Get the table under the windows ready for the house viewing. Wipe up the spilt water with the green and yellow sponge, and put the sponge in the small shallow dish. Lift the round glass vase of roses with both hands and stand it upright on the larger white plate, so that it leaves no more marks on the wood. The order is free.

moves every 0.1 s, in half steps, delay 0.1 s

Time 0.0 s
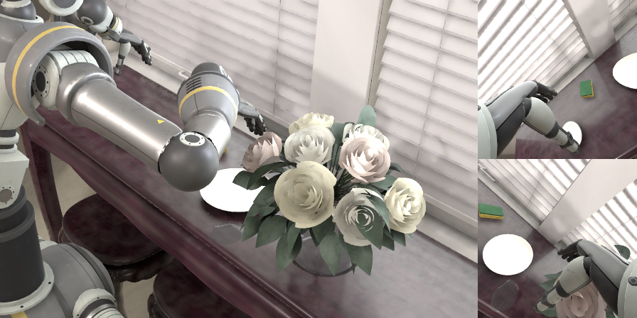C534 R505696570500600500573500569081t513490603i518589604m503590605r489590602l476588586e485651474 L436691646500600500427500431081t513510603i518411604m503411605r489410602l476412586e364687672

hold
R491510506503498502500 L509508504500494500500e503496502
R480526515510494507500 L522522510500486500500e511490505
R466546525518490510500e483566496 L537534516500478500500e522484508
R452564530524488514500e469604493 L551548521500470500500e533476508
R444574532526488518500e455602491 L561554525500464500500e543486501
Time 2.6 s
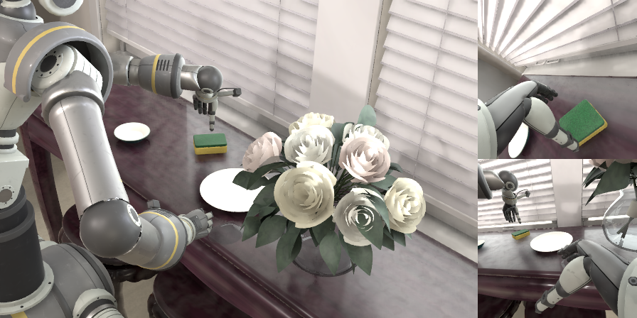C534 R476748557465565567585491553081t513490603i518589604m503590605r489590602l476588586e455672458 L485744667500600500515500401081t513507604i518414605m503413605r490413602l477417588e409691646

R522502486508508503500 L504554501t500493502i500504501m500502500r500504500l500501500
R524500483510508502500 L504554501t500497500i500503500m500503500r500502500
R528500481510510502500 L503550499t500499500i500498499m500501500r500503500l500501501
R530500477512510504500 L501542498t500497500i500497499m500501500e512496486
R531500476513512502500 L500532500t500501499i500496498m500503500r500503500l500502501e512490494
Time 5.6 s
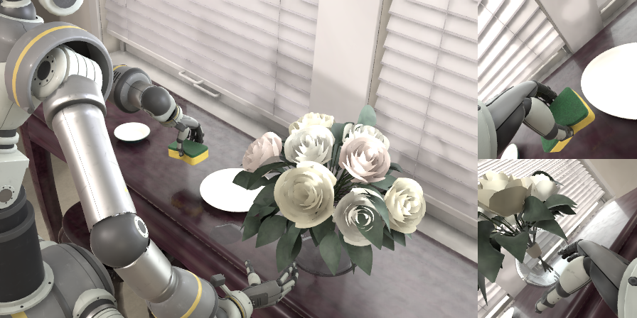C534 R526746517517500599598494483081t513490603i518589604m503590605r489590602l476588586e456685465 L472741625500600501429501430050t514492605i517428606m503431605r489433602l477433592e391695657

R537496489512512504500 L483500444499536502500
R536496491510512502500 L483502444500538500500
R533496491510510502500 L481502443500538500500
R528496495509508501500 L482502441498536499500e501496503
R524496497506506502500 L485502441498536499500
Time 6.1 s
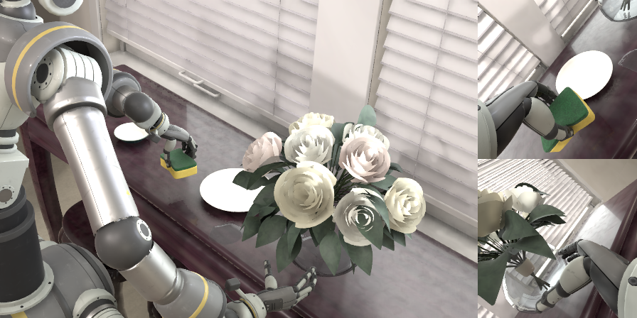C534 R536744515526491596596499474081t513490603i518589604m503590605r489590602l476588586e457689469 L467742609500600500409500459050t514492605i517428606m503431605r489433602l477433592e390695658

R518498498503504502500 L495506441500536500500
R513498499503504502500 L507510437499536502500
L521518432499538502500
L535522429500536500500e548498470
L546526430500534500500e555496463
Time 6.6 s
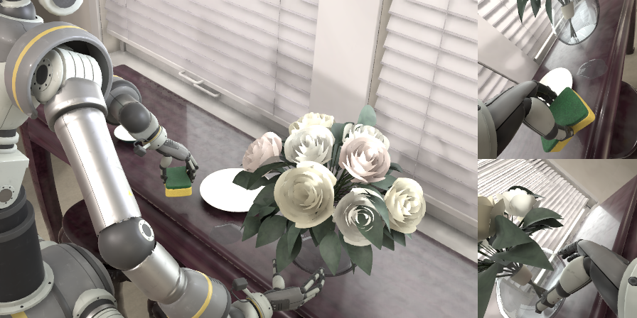C534 R538744514529489595596501471081t513490603i518589604m503590605r489590602l476588586e458690469 L470746591500600500400500492050t514492605i517428606m503431605r489433602l477433592e398695653

L553526434500532500500e552498456
L544522450498524499500e542498461
L531516466498514499500
R500500500 L516508484500506500500
L506502495500502500500
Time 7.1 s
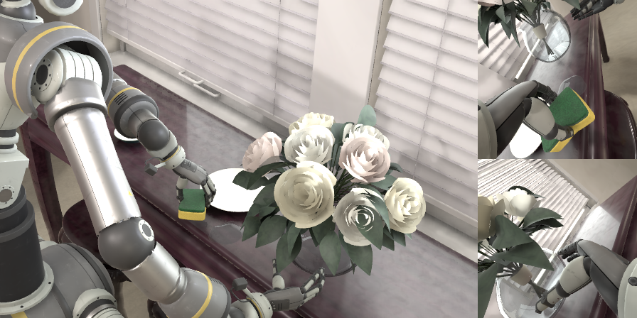C534 R539744514529489595596501471081t513490603i518589604m503590605r489590602l476588586e458690469 L480751579500600500401500511049t514492605i517428606m503431605r489433602l477433592e408694644

hold
hold
R500498500501500498500
R500496500e502500497 L499498502e503506507
Re505498493 Le509516511
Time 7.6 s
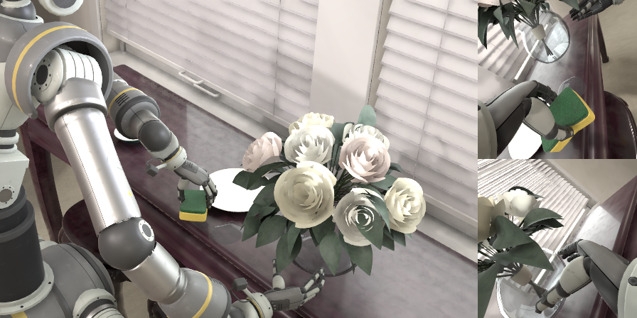C534 R539743514529488595596500471081t513490603i518589604m503590605r489590602l476588586e458690469 L480750579500600500401500511049t514492605i517428606m503431605r489433602l477433592e408695644

R502500501e507496490 Le514526515
R502502501e508496491 L502500501e514528515
R500502500500500500500e507496493 L500500500e512522511
Le507510505
hold
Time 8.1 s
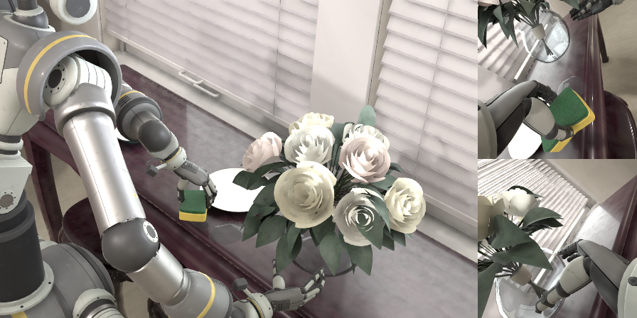C534 R539744515529489595596501471081t513490603i518589604m503590605r489590602l476588586e460689467 L480751579500600500401500511049t514492605i517428606m503431605r489433602l477433592e411700648

hold
hold
R500500500
L500502500
L501516498
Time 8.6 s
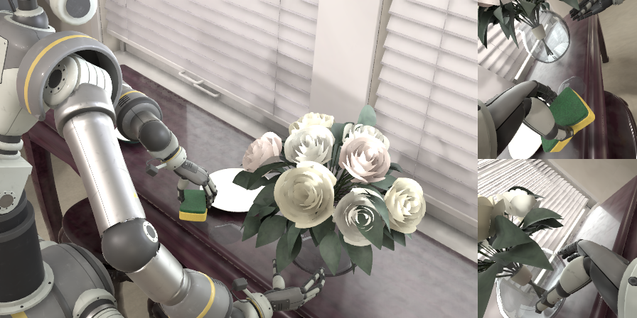C534 R539744514529488595596500471081t513490603i518589604m503590605r489590602l476588586e460689467 L480751579500600500401500511049t514492605i517428606m503431605r489433602l477433592e411700647

L499536497
L499542497
L499538497
L508528491
L520514482
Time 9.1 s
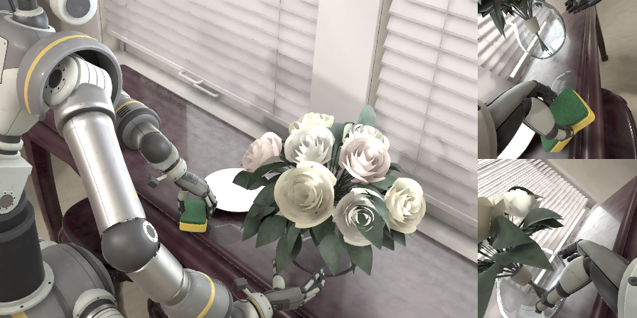C534 R539743514529488595596500471081t513490603i518589604m503590605r489590602l476588586e460689467 L480760578500600500401500511049t513492605i517428606m503431605r489433602l477433592e409704644

L528506473
L530504470m500502500e514516459
L532502468e507524451
L532502468e505522450
L533502470e513512453
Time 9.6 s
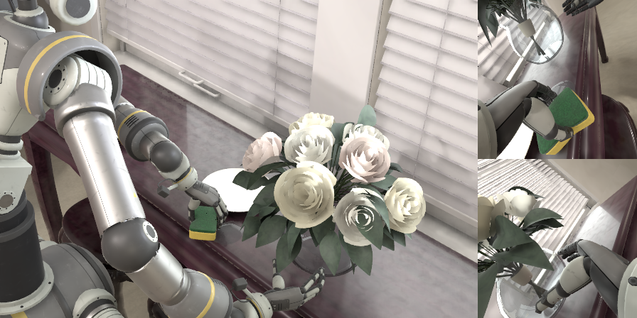C534 R539744514529488595596500471081t513490603i518589604m503590605r489590602l476588586e460689467 L488760570500600500401500511049t513492605i517429606m503432605r489433602l477433592e413708633

L535502473
L538502477
L540502481
L542502488
L543502494
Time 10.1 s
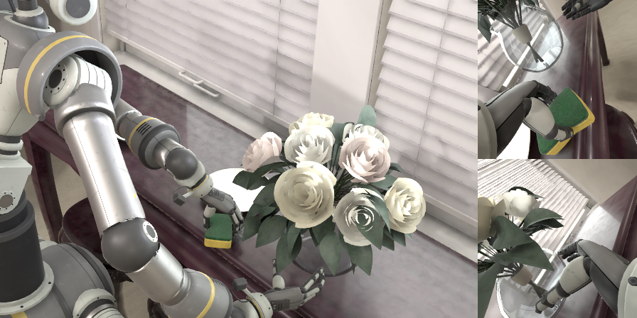C534 R539743514529488595596500471081t513490603i518589604m503590605r489590602l476588586e460689467 L499760564500600500401500511049t513492605i517429606m503432605r489433602l477433592e419706622

L543502498
L543502501
L536500515
L523500530
L501502534
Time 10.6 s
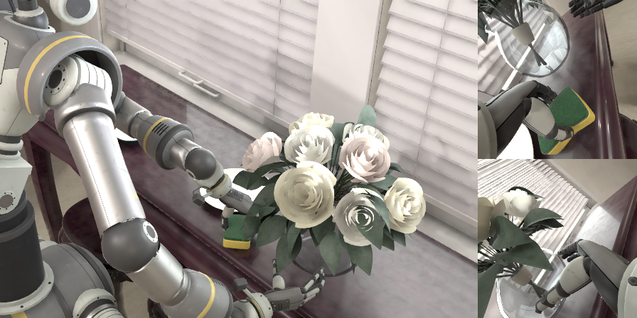C534 R539744514529488595596500471081t513490603i518589604m503590605r489590602l476588586e460689467 L508760567500600500401500511049t514492605i517428606m503432605r489433602l477433592e424703618

L477504523e485506536
L462502513
L455502508
L452504506
L452504506
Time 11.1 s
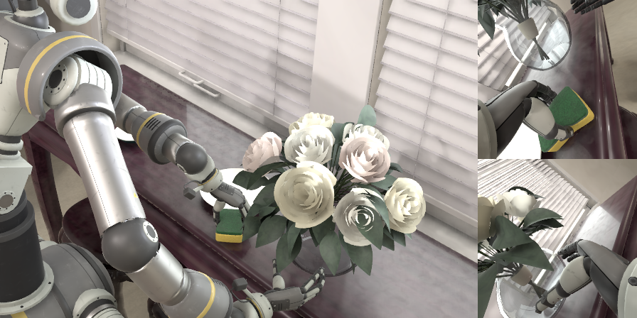C534 R539744514529488595596500471081t513490603i518589604m503590605r489590602l476588586e460689467 L500760571501600500401501511049t514491605i517428606m503431605r489433602l477433592e418706627

L452504506
L454504507
L453502509
L454502510
L462490510e480500530
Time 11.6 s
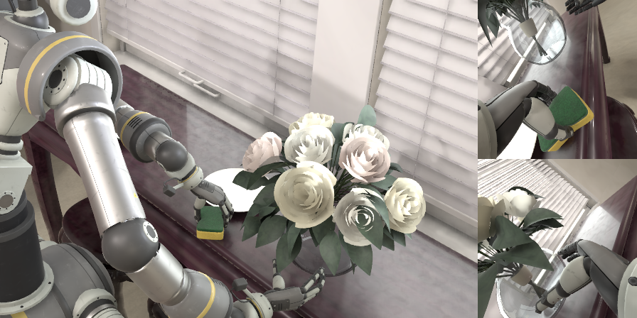C534 R539744514529488595596500471081t513490603i518589604m503590605r489590602l476588586e460689467 L488760574501600500401501511049t514491605i517428606m503431605r489433602l477433592e410710634

L470472511
L483452510
L491440506
L488438521
L476446542500502500500
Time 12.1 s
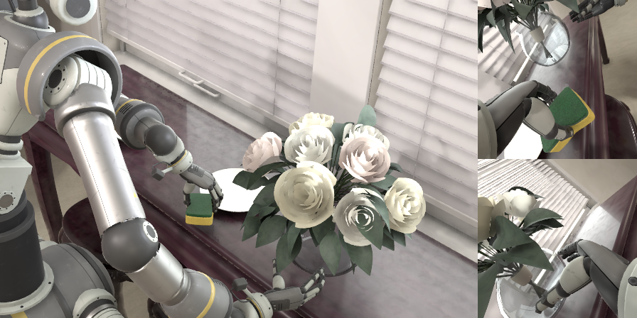C534 R539744514529488595596501471081t513490603i518589604m503590605r489590602l476588586e460689467 L483748577500600500401500511049t514491605i517428606m503431605r489433602l477433592e409706642

L462464569e465478568
L452486583499502502500e444478578
L446496592499504502500e429480578
L445498593e421478572
L447500594500502500500e420474566
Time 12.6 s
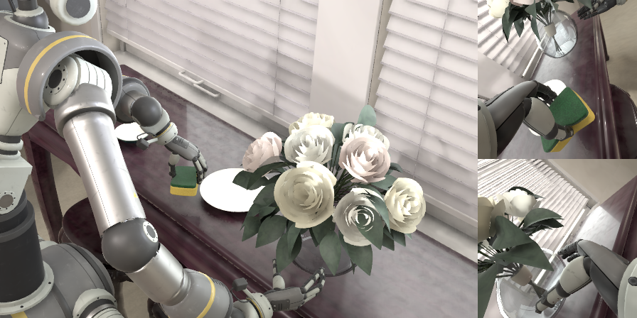C534 R539744514529488595596500471081t513490603i518589604m503590605r489590602l476588586e460689467 L470743600500600500401500514049t514491605i517428606m503431605r489433602l477433592e393701662

L448498593500502500500e416468561
L445498593e415464556
L445498593500504500500
L447500594
L448500593
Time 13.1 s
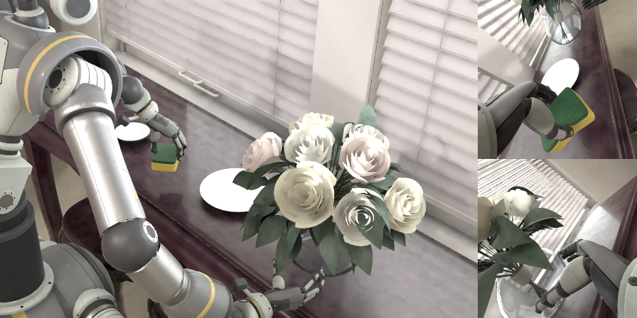C534 R539744514529488595596500471081t513490603i518589604m503590605r489590602l476588586e460689467 L456742626501600500401501516049t514491605i517428606m503431605r489433602l477433592e369691676

L446500592501502503500
L447502594
L447504594500502500500e425444516
L445504593500502500500
L447506594500502500500
